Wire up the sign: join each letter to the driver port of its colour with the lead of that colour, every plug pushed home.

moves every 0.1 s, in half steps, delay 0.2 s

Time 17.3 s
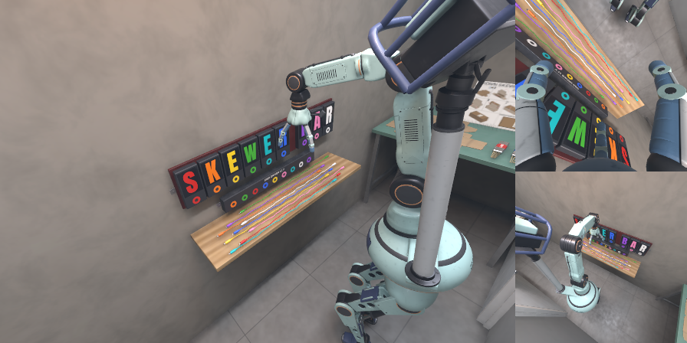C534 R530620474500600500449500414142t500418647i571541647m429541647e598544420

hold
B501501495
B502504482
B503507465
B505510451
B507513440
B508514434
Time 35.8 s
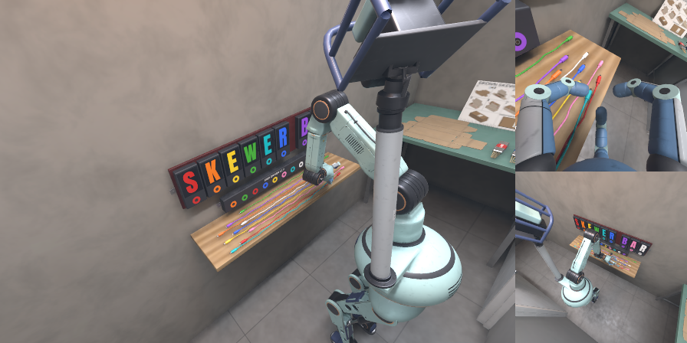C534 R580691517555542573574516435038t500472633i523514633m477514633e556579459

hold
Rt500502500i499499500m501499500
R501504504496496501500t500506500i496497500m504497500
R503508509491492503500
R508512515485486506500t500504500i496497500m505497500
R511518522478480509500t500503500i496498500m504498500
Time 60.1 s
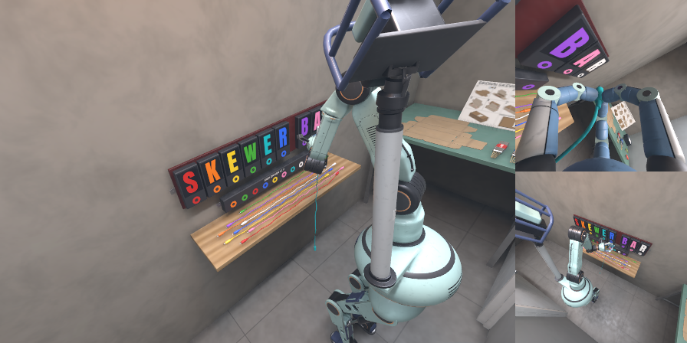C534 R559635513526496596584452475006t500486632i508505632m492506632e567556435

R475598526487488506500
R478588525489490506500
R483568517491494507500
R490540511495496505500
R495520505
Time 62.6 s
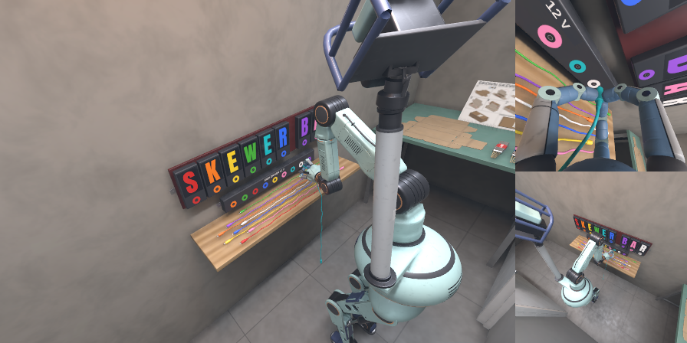C534 R544687523465516592574444538006t500486632i508505633m492506632e561589471

R486538510500472510500
R481528517501478508500
R478518525501484504500
R480510525
R485502518500498502500
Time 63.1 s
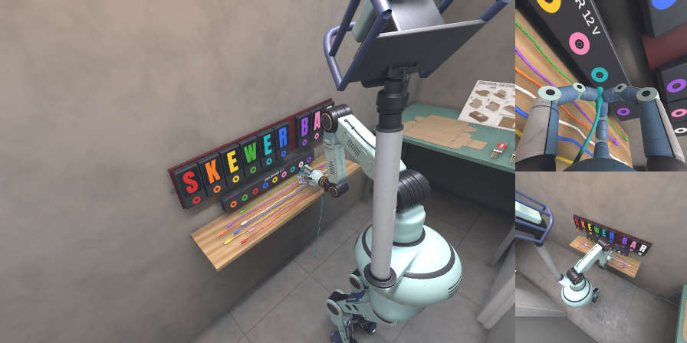C534 R540697526441512580565450557006t500486632i508505633m492506632e570602482

R492500509
R497500504
hold
hold
hold
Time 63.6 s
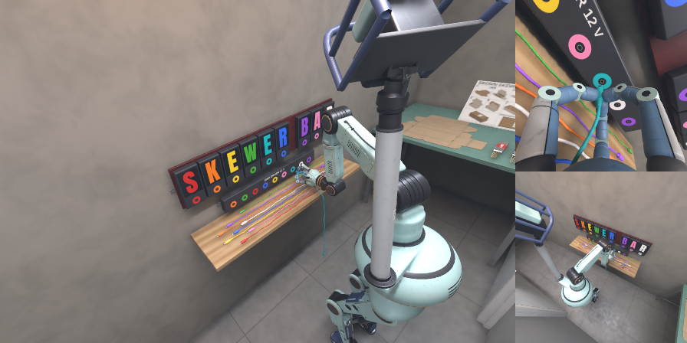C534 R536698529438511577564451559006t500486632i508505633m492506632e570604483

hold
hold
hold
hold
hold
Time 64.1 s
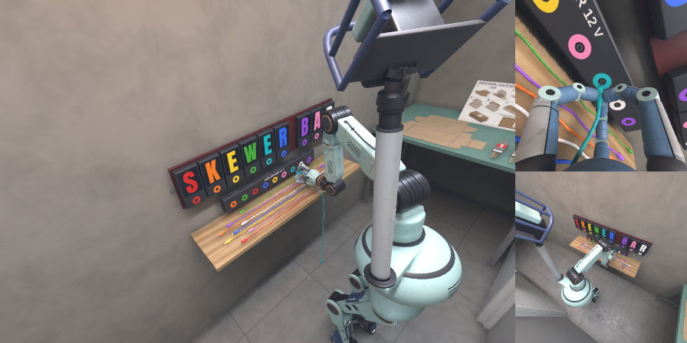C534 R536698529438511577564450559006t500486632i508505633m492506632e570604483

hold
hold
hold
hold
hold
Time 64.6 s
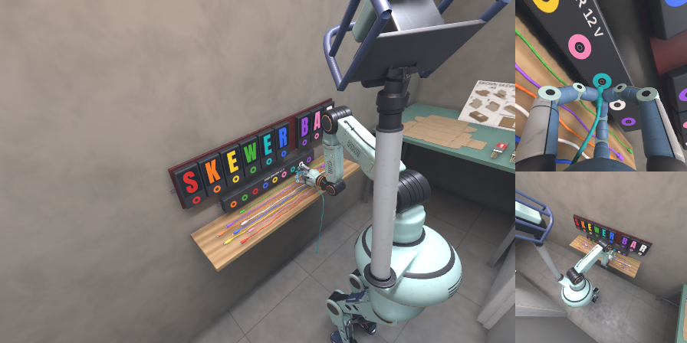C534 R536698529438511577564450559006t500486632i508505633m492506632e570604483

hold
hold
hold
hold
hold
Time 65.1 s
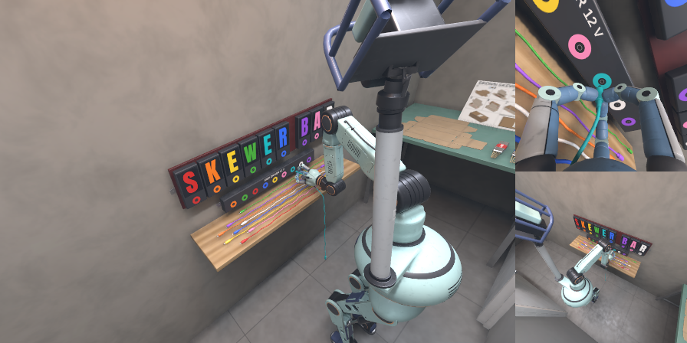C534 R536698529438511577564450559006t500486632i508505633m492506632e570604483

hold
hold
hold
hold
hold
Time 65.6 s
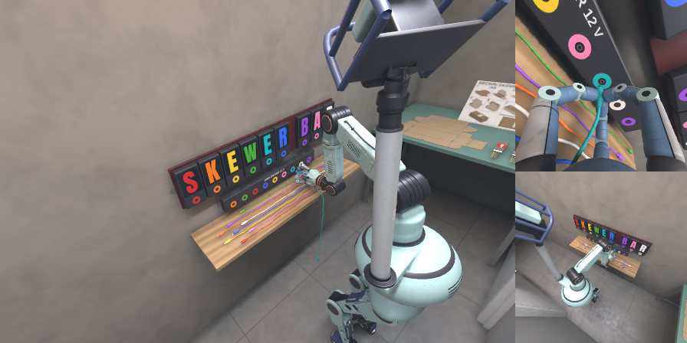C534 R536698529438511577564450559006t500486632i508505633m492506632e570604483

hold
hold
hold
hold
hold
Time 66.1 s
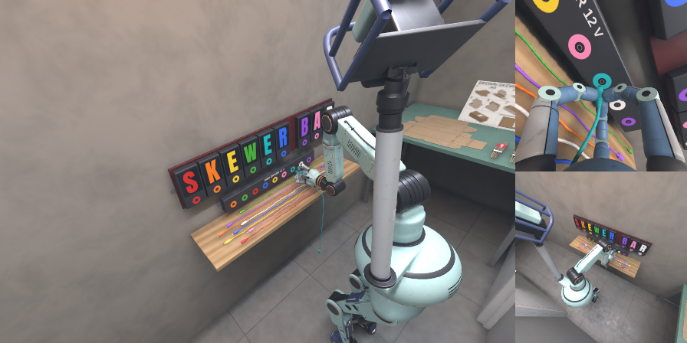C534 R536698529438511577564450559006t500486632i508505633m492506632e570604483

hold
hold
hold
R497500508502504500500
R492502513506506503500
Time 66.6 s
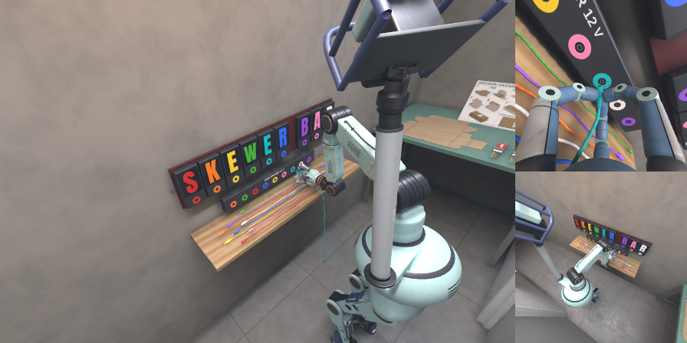C534 R536698529438511577564450559006t500486632i508505633m492506632e570604483

R487504518508508503500
R486504524506510503500
R484502524504506503500
R487500520
R487500518
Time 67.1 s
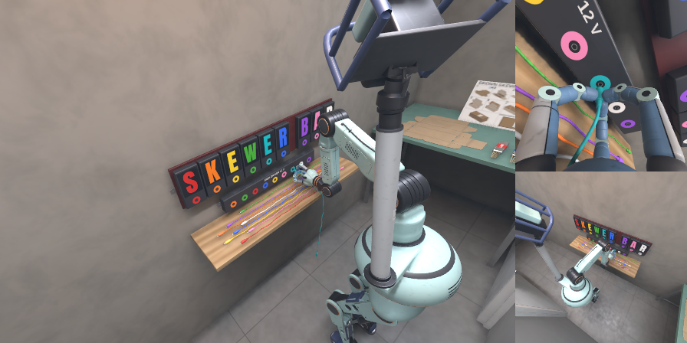C534 R534698534442506581568449553006t500486632i508505633m492506632e567607483

R484500522
R482500521
R487500518
R487500520
hold
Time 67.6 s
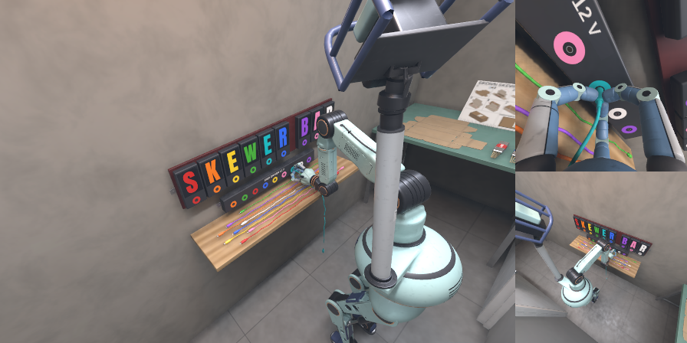C534 R532698536443506582569450552006t500487632i508506632m492507632e565608482

hold
hold
hold
hold
hold
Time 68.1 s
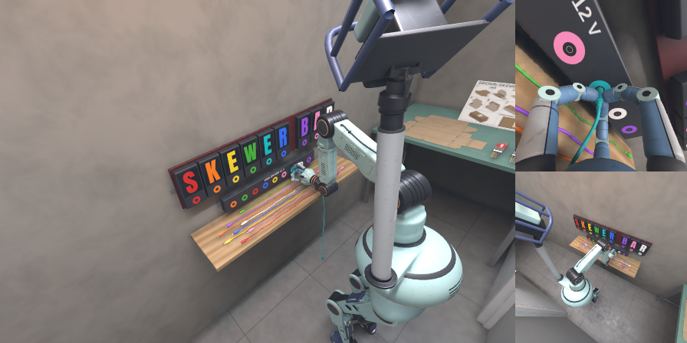C534 R532698536443506582569450552006t500487632i508506632m492507632e565608482

hold
hold
hold
hold
hold
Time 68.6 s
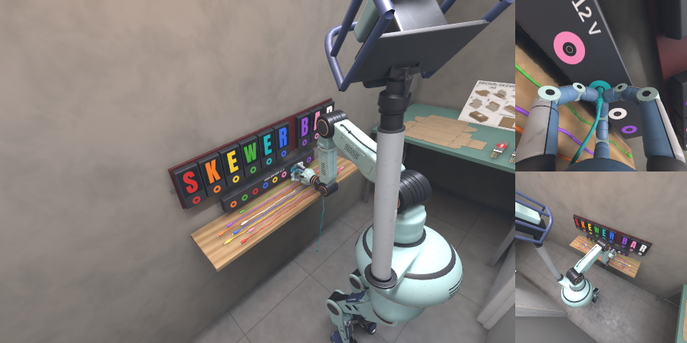C534 R532698536443506582569450552006t500487632i508506632m492507632e565608482

hold
hold
hold
hold
hold
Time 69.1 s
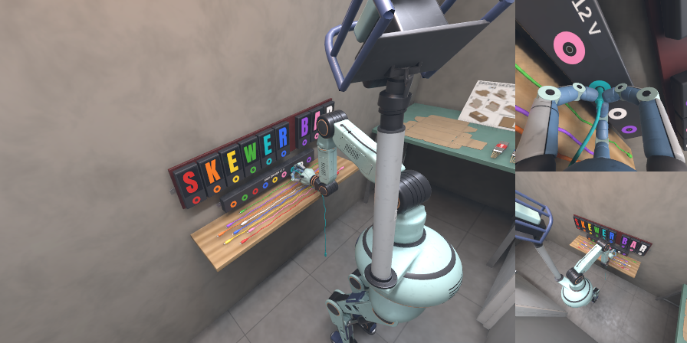C534 R532698536443506582569450552006t500487632i508506632m492507632e565608482

hold
hold
hold
hold
R494500509
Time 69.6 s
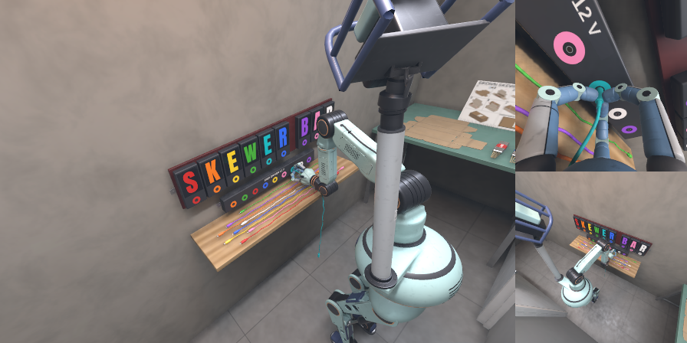C534 R532698536443506582569450552006t500487632i508506632m492507632e565608482

R500500500
R500500498
hold
hold
hold
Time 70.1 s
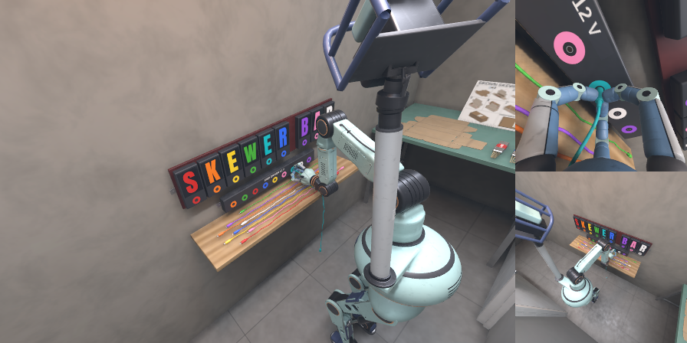C534 R532698536443506582569449552006t500487632i508505632m492507632e565607483

hold
hold
hold
hold
hold
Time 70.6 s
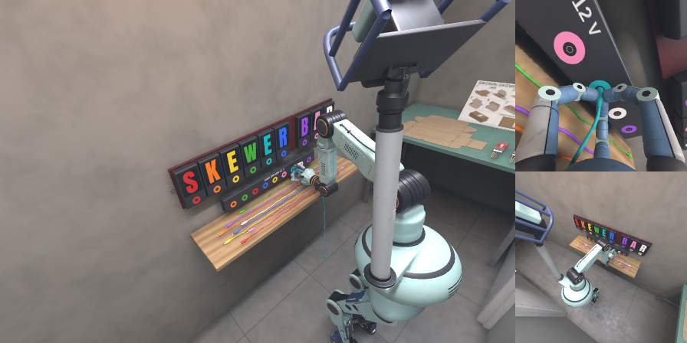C534 R532698536443505582569449552006t500487632i508505633m492507633e565608482

hold
hold
hold
hold
hold
